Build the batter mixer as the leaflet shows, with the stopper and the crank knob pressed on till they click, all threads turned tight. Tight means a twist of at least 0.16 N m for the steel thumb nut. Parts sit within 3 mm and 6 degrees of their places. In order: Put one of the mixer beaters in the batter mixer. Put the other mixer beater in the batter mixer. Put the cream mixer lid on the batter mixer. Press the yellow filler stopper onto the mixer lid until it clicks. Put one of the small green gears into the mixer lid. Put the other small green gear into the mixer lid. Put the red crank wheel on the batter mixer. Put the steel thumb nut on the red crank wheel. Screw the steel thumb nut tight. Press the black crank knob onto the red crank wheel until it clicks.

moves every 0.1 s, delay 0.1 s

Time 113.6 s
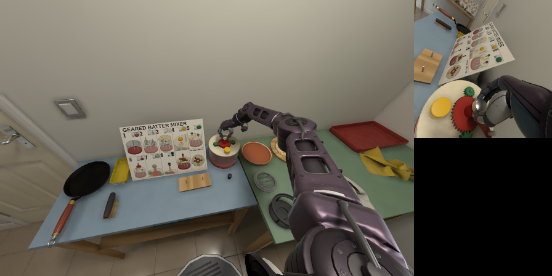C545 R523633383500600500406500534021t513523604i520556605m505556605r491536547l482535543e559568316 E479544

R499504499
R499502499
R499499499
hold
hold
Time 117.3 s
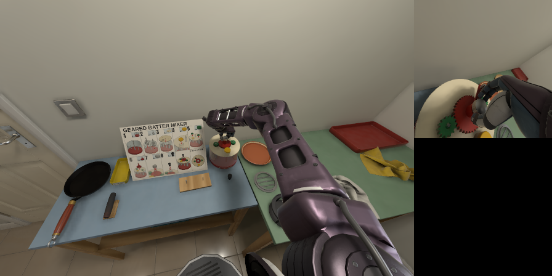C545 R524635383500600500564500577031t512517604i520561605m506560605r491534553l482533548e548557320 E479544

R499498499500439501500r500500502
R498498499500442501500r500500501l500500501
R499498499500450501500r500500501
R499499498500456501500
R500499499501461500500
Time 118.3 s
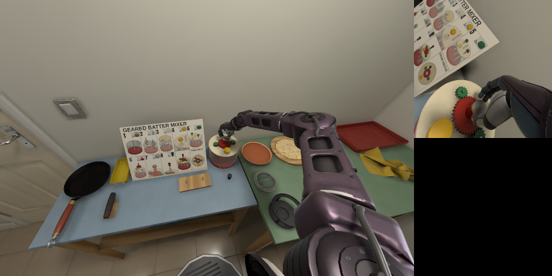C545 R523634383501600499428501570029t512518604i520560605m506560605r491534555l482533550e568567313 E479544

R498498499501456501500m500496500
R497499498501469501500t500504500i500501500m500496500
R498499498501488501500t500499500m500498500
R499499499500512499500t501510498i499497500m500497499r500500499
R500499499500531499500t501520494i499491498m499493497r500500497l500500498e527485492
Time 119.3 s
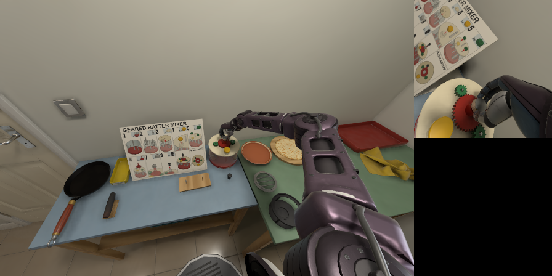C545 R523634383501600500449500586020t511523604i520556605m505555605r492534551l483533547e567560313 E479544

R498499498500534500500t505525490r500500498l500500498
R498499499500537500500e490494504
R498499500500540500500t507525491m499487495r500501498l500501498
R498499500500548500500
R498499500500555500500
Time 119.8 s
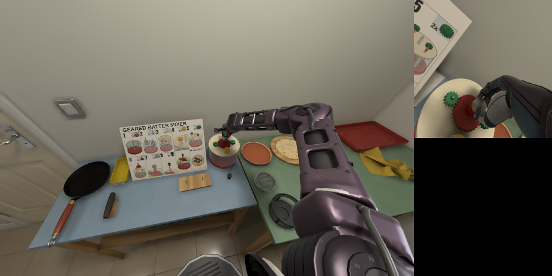C545 R523634383499600499513501599020t511523604i520556605m505555605r492534549l482534544e561558316 E479544

R498499500500560499500r500501499l500501499e456507513
R498499500500561499500t504519494i498492498m500492497
R498500499500561499500t501506498i500498499m500498499e441512510
R498499499500551499500t500499500i500502500m500502500r500499501l500499501e443509506
R499499500500511499500t501497500i500504500m500504500
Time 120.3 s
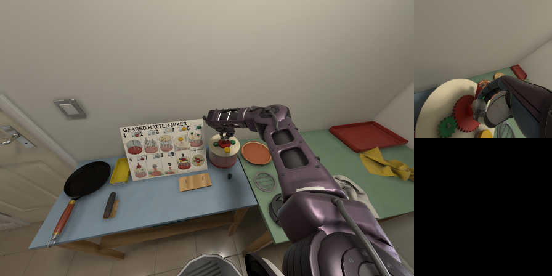C545 R524634383500600500590500545023t510522604i520556605m505556605r492535548l482535543e538562321 E479544

R499498499500469500500t501496500i500505500m500505500
R501499497499445500500i500503500
R500499496499441500500m500501500
R499499497500440500500t501498500r500500501l501500501
R498499498500441500500t501499500r500500502l500500502
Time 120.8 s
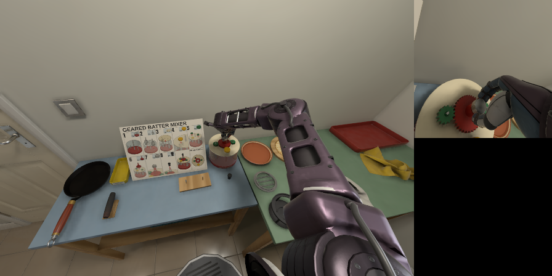C545 R523634383500600500543500591031t511518604i520560605m505561605r492534549l482534544e552557319 E479544

R499499499500448500500r500501504l500499502
R500499499500454500500m500501500r500500503l500500502e524508489
R500499499500460501500r500500503
R501499500500463501500i500501500l500500501
R500498501501467500500r500500502l500500501e507517496
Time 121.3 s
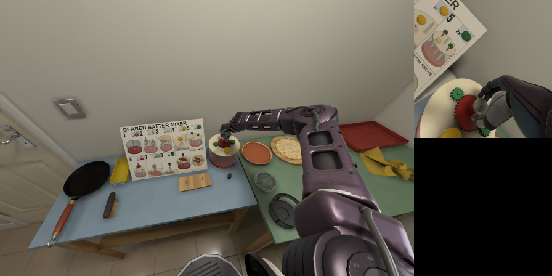C545 R523634383500600499457501590032t512517604i520561605m505561605r492534554l482533547e567558314 E479544

R499498501501468500500l500500501
R500499500500466500500t501504500i500496500m500496500l501500503e500533495
R500499499500461500500e488536500
R500499499500456500500t500499500i500496500m500496500e471534505
R499500498501466501500i500496500m500496500
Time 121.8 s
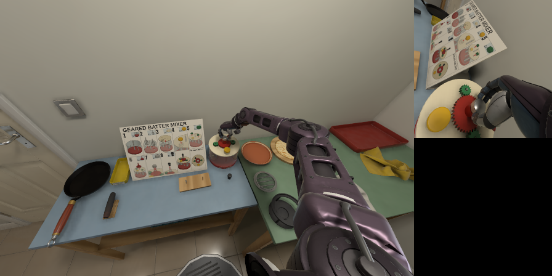C545 R523634383501600499416501554026t513520604i520558605m505558605r492534555l482533550e566570313 E479544

R498501497501483501500i500496500m501496500
Ri500496500m501496500
Ri500495500m500501500
R500498498500500500500t500502500i499499500m500499500
Rt501512498i499495498m499494498r500500499l500500499
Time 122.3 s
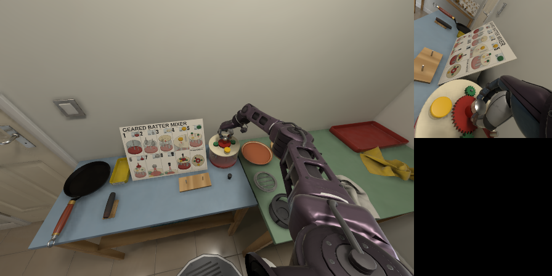C545 R523634383500600500406500534026t512517604i520554606m505556605r492534555l482533550e559576314 E479544

R500499499t502522494i498490496m499489495r500500497l500500498
Rt503525492i498487495m499487494
Rl500500498
R500498499500505499500t502524492i498486495m500487495r500500498l501500498
R500499499500522499500r500500498
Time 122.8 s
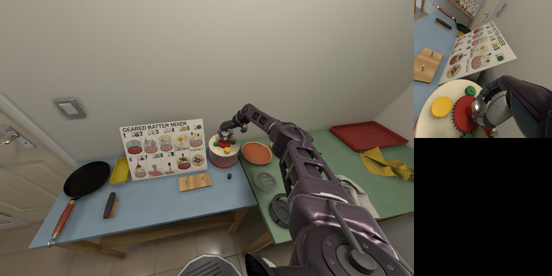C545 R523634383500600500407500536020t513521604i520553605m504553605r492534552l482533547e559575314 E479544

R500499499500537499500r500500498l500500498
R500499498501542500500
R500499498501541501500r500500498l500500498
R500499498500540501500
R499499498500540501500
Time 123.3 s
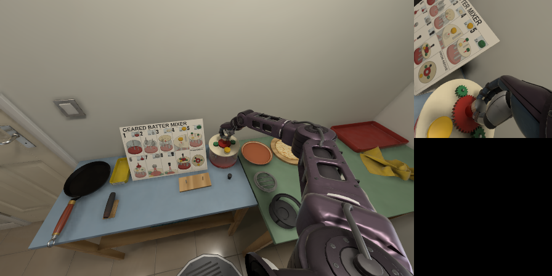C545 R523634383501600500442501582020t512521604i521553605m504553605r492534549l482533545e570571311 E479544

R499499498501541500500r499501499l500501499
R499499498501545500500
R499499498500549500500
R499499498500551500500
R499499498500552500500r500501499l500501499
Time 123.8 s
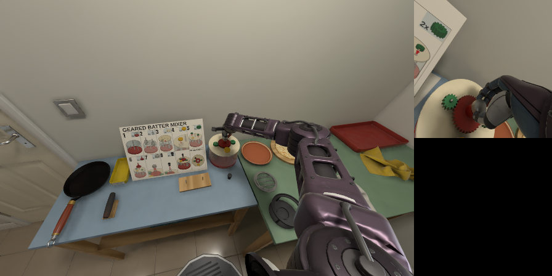C545 R523634383500600499523501597020t511521604i521553605m504554605r491535548l482534544e564571313 E479544

R498499497500553500500e459499515
R498500497500552499500t503521493i497489496m500489495e450487517
R498501497499552499500t501509498i499495499m500495498e438477518
R498500497499550499500t500499500i500501500m500501500r500499501l500499501e434477511
R498498499501518499500t500497500i500502500m500502500e467477506
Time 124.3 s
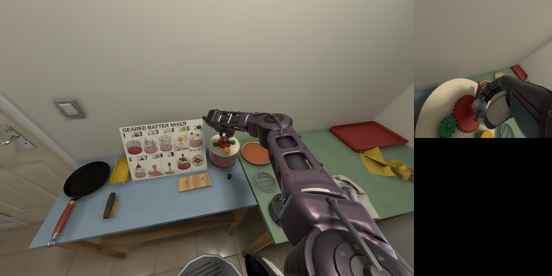C545 R523635383499600499589501545021t511521604i521555605m504555605r491535547l482535543e539566321 E479544

R499497500501477499500t500495500i500503500m500504500
R501498498500449500500t501495500i500505499m501505499r500500502l501499502
R501499496500441500500t501498501i499505500r500498503l501498503
R499499497500440501500r500499505e553498486
R498499498500440500500l501499502
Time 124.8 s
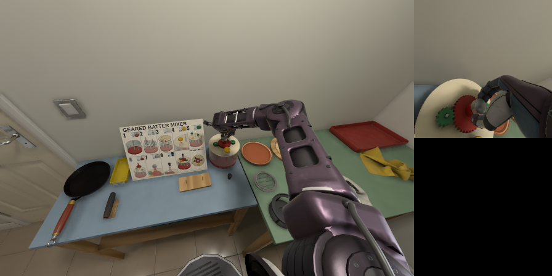C545 R523635383500600500539500592032t512517604i520561605m505562605r492533551l482532547e556558318 E479544

R499498499500446500500r500501503
R499499499500454500500m500499501r500500502l500500501
R500499499500459501500r500500502l500500501
R500498499500463501500l500500501
R500498500501466501500l500500501
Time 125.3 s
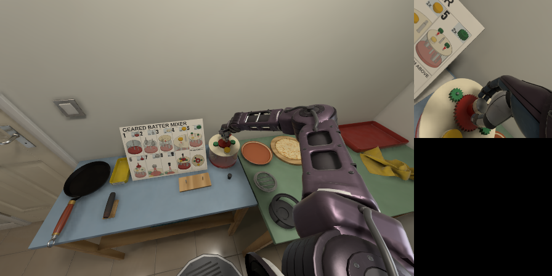C545 R523634382501600499462501592032t512517605i520561605m505561606r492534555l482532548e567558314 E479544

R499498500501468500500l500500501e507522495
R500499500501468500500t501504500i500497500m500496500l500501501
R501499499500464500500t501506500i500495500m500494500e496536497
R500499499500458500500i500495500m500494500e481536502
R499500498500460500500t500501500i500495500m500494500
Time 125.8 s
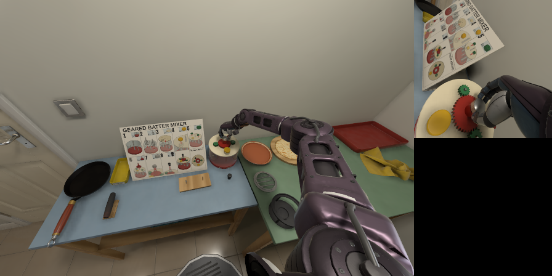C545 R523634383501600499416501555024t513521605i520558605m505556606r492534555l482533550e565572313 E479544

R498500498501474501500t500503499i500498499m500497498
R499499498501495500500t500513496i499494498m500494497r500500499l500500499
R500499498500518499500t502525492i499491497m500491496r500500497l500500498e519500491
R500499498500535499500t502525491i498490497m500490496l501500498
R500498498501542500500t503526491i498488497m500488495l501501498
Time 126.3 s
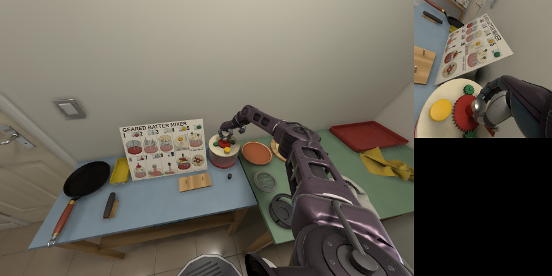C545 R524634383501600499417502556020t512523604i520556605m505555605r492534553l482533548e566574312 E479544

R499499498501541501500m500487494r500500498l501501498
R498499498501540501500t503524491i498487496r500500498l500500498e509483499
R498499498500540500500r500500498l500500498
R498499498500542500500
R498499499501546500500t505524490i498488496r500500498l500500498
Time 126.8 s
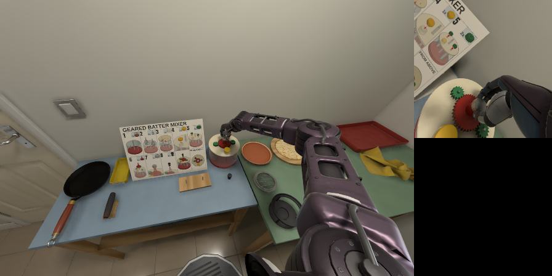C545 R523634383500600499466501594020t511524604i520556605m505555605r492534551l482534545e570568311 E479544

R499499499501551500500e480504509
R499499499501556500500
R498499499500560500500r500501499l500501499e457503517
R498500499500561499500t503521493i498490497m500489496e447495518
R498500498499561499500t501509498i499496499m500495499e436486518
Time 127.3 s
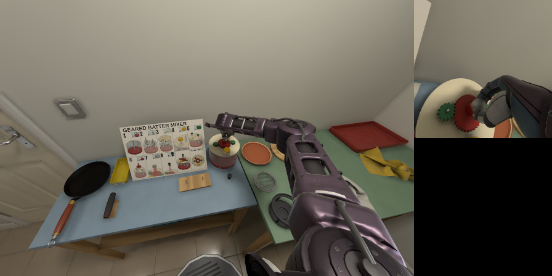C545 R523635383499600500555501584020t513523604i520556605m505555605r492534548l482534543e559570316 E479544

R499500498499557499500t500499500i500501500m500501500r500499501l500499501e428480514
R499498500500524499500t500497500i500503500m500503500e460476507
R499496501501480499500t500495500i500504500m500505500
R501497498500450500500
R501498497500441501500i500501500e555492491
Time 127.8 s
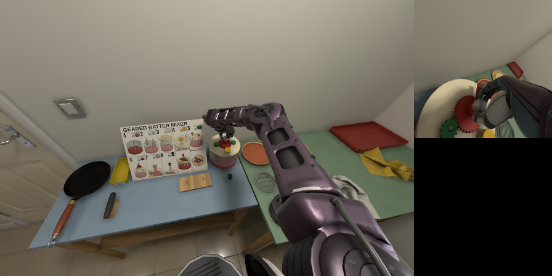C545 R524635383500600500580500561028t513519604i521560605m505560605r492533549l482534544e541561321 E479544

R500499498500439500500r500500502l501499502
R498499499500440500500i499500500r500501504
R498499499500445500500r500500504l500500504e536502486
R499498499500452500500r500500503
R501499499500457501500
